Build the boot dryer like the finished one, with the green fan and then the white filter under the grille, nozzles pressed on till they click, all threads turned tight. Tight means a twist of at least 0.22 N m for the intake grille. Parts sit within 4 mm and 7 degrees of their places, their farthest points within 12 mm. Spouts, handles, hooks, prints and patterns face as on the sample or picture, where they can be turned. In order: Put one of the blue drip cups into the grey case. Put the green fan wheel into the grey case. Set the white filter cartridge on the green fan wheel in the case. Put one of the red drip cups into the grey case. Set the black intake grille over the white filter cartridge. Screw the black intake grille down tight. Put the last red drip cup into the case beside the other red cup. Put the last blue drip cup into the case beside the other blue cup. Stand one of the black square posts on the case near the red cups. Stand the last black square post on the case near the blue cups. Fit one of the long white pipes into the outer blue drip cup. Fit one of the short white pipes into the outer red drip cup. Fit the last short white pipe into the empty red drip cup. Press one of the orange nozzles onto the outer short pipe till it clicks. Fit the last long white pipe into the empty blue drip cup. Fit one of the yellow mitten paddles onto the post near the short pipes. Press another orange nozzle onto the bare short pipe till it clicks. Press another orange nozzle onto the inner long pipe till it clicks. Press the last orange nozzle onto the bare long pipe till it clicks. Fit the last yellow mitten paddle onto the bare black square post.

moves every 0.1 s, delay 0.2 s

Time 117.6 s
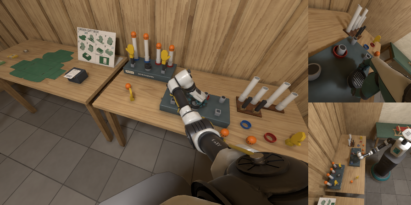C549 R565658384500600501597500476052t516512625i524579625m507580626r490543556l478542551e543615309 E475548

hold
R499498498500500500500
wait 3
R499498497499501500500t498513498i499494499m500493498
R498498496t500503500i500499500m500498500
R498498496499500500500t500499500i500502500m500502500
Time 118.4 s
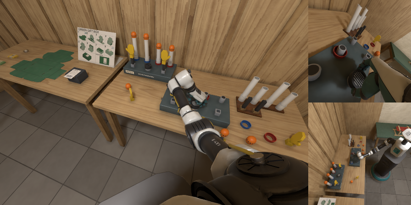C549 R565658385500600501597501475052t515512624i524579625m507580626r490543556l478542551e543615309 E475548

R498498496499495499500t500497500i500504500m500504500
R498498497499478499500t499496500i500504500m500504500
R499498498499459500500
R500498498500446500500t500499500
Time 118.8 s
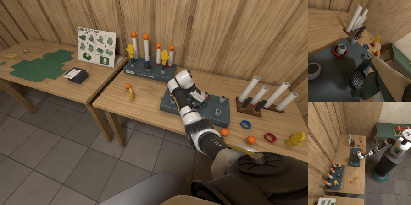C549 R565658384500600500599500484059t516508624i525583625m507583626r490543556l478542551e544616307 E475548

R501498498500443500500
R500498499500443500500t500501500i499501500r500500503l500499501
R499498500500443500500m499501500r500498506l501497503
R499498500500443500500r500499504l501498505
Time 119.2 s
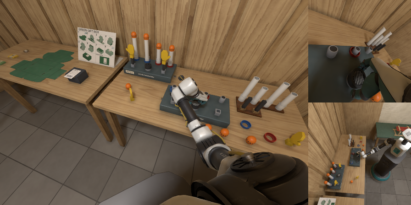C549 R565658384500600500585500552062t515507624i525584626m507585626r490543557l478541551e558624293 E475548

R499498499501443500500t500501500r500498505
R499497499500443501500r500498504l500500502
R499498499500443501500l500500502
R499498500500448501500r500500502
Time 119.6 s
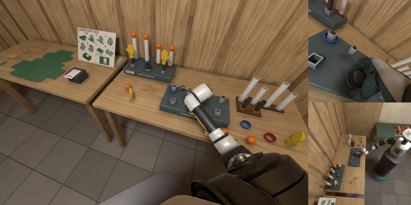C549 R565658384501600500527500596062t515508624i524585626m506585626r490541563l478539556e580619283 E475548

R499498500500452501500i500499500l501500502
R500498500500455501500m500499499
R500498500500457501500l501500502
R501498500500459501500
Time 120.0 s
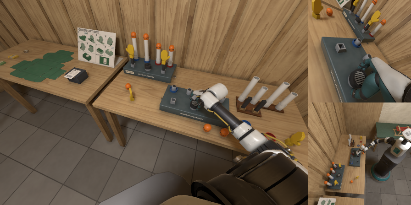C549 R564658384501600500463501593062t515508624i524585625m506586626r490540565l479539558e594606284 E475548

R500498500500459500500l500500501
R500498500500458500500
R499498500500456500500
R499498500500452500500
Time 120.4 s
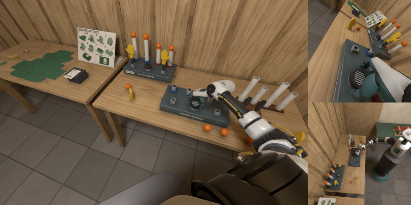C549 R565658384501600500420501560061t515508624i524585625m506585625r490541565l479539559e593602292 E475548

R499498499500451500500
R497497498500459500500
R498497498499471500500r500500501
R499498498499480499500
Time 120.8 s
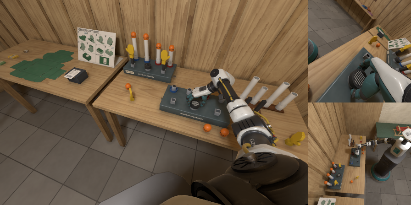C549 R565658384500600501400500505061t515508624i524585626m506585625r490541565l479539559e578601308 E475548

R500498498500483499500
R500498498500483499500
R500498498500483500500
R499497497500485500500
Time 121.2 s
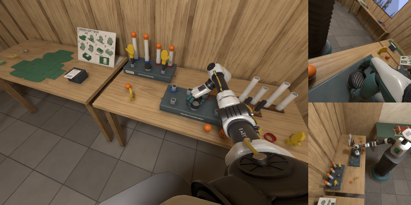C549 R565658384500600500402500480061t516508624i524585626m506585625r490540566l479539559e568597317 E475548

R498497496500490500500
R498498496500496499500
hold
hold
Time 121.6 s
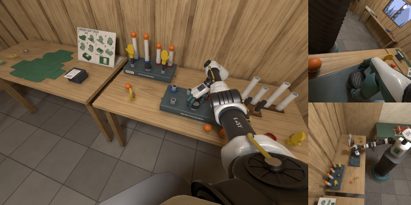C549 R565658384499600500406499466061t516508624i524585626m506585625r490540566l479539559e561588324 E475548

hold
hold
R499497497500502500500t499505500i500495500m500495500
R499497497500503500500
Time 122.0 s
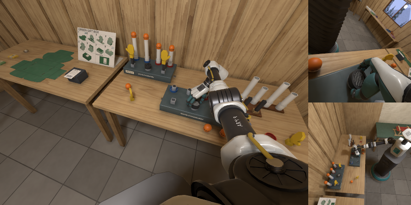C549 R565658384500600500406500467061t516508624i524585625m506585625r490540566l479539559e560588325 E475548

R500497497501504500500t499500500i500495500m500495500
R500497496501505500500i500500499m500495500
R500497497501513500500t500501500i500499500m500500501
R500497497500520500500t501509500i499496500m500497500r500500499
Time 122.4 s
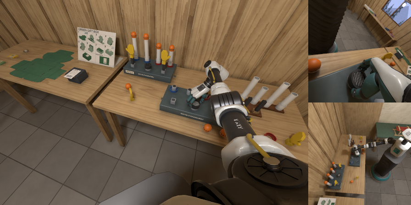C549 R565658384500600500404500471056t514509625i524581625m506581625r490540566l479539559e564593321 E475548

R500498497500525500500t501516499i499492500m500494499r500500497l501500498
R499498497500527500500t502519498i499490499m500490498
R499498498500531500500r500500497l501501497
R500498498500538500500t503519497i499489498m500489497r500500497
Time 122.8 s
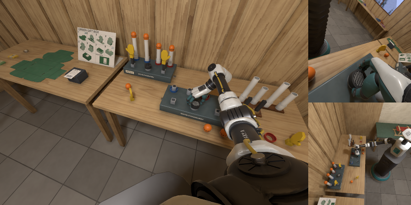C549 R565658384501600500400501499053t513512625i524580625m506580626r490540564l479539558e575601310 E475548

R500498498501545500500l501500498
R500498497501547500500i499490499r500500497l500500498
R500498497501546501500l500500498
R500498498500543501500
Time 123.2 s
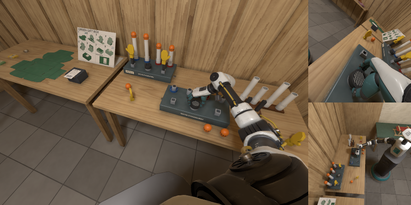C549 R565658384501600500413501550052t513513624i524580625m506580625r490540561l479540555e591602295 E475548

R500498498500542501500t505518498i499489499r500501497l500501498
R500498499501542500500
R500498499501544500500
R501498499501547499500t508517498m499487498r500501498l500501499
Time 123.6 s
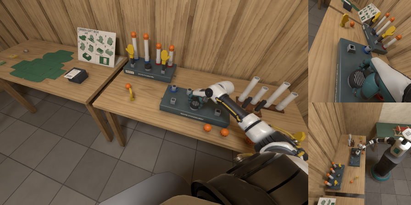C549 R564658384500600499452500587052t511513624i524580625m507582625r490541558l479541552e596604285 E475548

R502498499500551499500
R501498499500487500500t509517498m498485497l500501499
hold
Rt505515498i498493499m498484496r499501499
